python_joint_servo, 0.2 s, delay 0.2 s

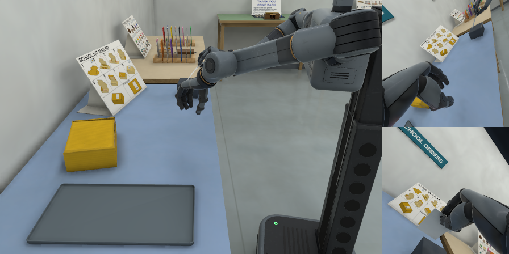R joints 22 88 -58 113 -59 -42 141, 594 -284 1045, 78 7 -62, 62 7 79, 0, tips 17 39 123, 24 51 125, 6 51 125, -12 46 120. L joints 52 108 -66 133 89 -23 7, 510 273 1046, 11 -9 -99, -80 59 -14, 30, tips 17 -23 124, 26 -70 125, 6 -70 125, -15 -71 121. Torso joints 712. Base. Camera 297 1262 1470, 20 -88 -44, -98 -22 0
right.servo_j([0.392, 1.542, -1.008, 1.972, -1.027, -0.738, 2.463])
right.gripper.move(0.000)
right.move_thumb(0.017, 0.039, 0.123)
right.move_index(0.024, 0.051, 0.125)
right.move_middle(0.006, 0.051, 0.125)
right.move_ring(-0.012, 0.046, 0.120)
left.servo_j([0.915, 1.881, -1.159, 2.324, 1.550, -0.406, 0.129])
left.gripper.move(0.030)
left.move_thumb(0.017, -0.023, 0.124)
left.move_index(0.026, -0.070, 0.125)
left.move_middle(0.006, -0.070, 0.125)
left.move_ring(-0.015, -0.071, 0.121)
torso.move(0.712)
base.move(0.000, 0.000, 0.000)

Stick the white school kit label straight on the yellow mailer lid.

right.servo_j([0.434, 1.251, -1.107, 2.084, -0.927, -1.012, 2.074])
right.move_thumb(0.018, 0.052, 0.119)
right.move_index(0.023, 0.043, 0.121)
right.move_middle(0.006, 0.046, 0.123)
right.move_ring(-0.013, 0.046, 0.120)
left.servo_j([0.916, 1.882, -1.159, 2.323, 1.554, -0.406, 0.126])
left.move_index(0.025, -0.070, 0.125)
left.move_ring(-0.015, -0.070, 0.121)
